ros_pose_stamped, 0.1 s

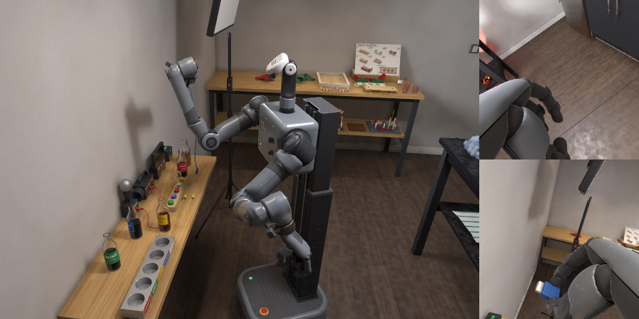R 422 -398 559, 23 -45 -86, -54 -80 27, 11, tips 17 32 123, 25 63 125, 6 57 124, -13 42 56. L 258 581 250, 26 3 -96, 85 -49 21, 10, tips 17 -28 108, 26 -65 109, 6 -44 75, -13 -41 67. Base. Camera 631 1294 1084, -24 -84 -49, -96 28 1
right_pose: {position: {x: 0.4219, y: -0.3976, z: 0.5591}, orientation: {x: 0.932, y: -0.252, z: 0.174, w: 0.194}}
right_gripper: {position: 0.0110}
right_thumb: {thumb_x: 0.0165, thumb_y: 0.0323, thumb_z: 0.1232}
right_index: {index_x: 0.0249, index_y: 0.0625, index_z: 0.1249}
right_middle: {middle_x: 0.0056, middle_y: 0.0570, middle_z: 0.1239}
right_ring: {ring_x: -0.0135, ring_y: 0.0418, ring_z: 0.0565}
left_pose: {position: {x: 0.2585, y: 0.5813, z: 0.2498}, orientation: {x: 0.853, y: 0.504, z: 0.123, w: 0.053}}
left_gripper: {position: 0.0096}
left_thumb: {thumb_x: 0.0170, thumb_y: -0.0282, thumb_z: 0.1078}
left_index: {index_x: 0.0256, index_y: -0.0646, index_z: 0.1089}
left_middle: {middle_x: 0.0056, middle_y: -0.0440, middle_z: 0.0746}
left_ring: {ring_x: -0.0131, ring_y: -0.0405, ring_z: 0.0666}
base: {forward: 0.0000, left: 0.0000, turn_left: 0.000}

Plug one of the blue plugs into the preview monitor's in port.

right_pose: {position: {x: 0.4218, y: -0.3976, z: 0.5592}, orientation: {x: 0.932, y: -0.252, z: 0.174, w: 0.194}}
right_gripper: {position: 0.0000}
right_thumb: {thumb_x: 0.0189, thumb_y: 0.0520, thumb_z: 0.1165}
right_index: {index_x: 0.0240, index_y: 0.0522, index_z: 0.1217}
right_middle: {middle_x: 0.0056, middle_y: 0.0489, middle_z: 0.1200}
right_ring: {ring_x: -0.0133, ring_y: 0.0418, ring_z: 0.0564}
left_pose: {position: {x: 0.2584, y: 0.5812, z: 0.2499}, orientation: {x: 0.853, y: 0.504, z: 0.123, w: 0.053}}
left_gripper: {position: 0.0099}
left_thumb: {thumb_x: 0.0169, thumb_y: -0.0281, thumb_z: 0.1078}
left_index: {index_x: 0.0255, index_y: -0.0650, index_z: 0.1085}
left_middle: {middle_x: 0.0056, middle_y: -0.0440, middle_z: 0.0742}
left_ring: {ring_x: -0.0133, ring_y: -0.0409, ring_z: 0.0665}
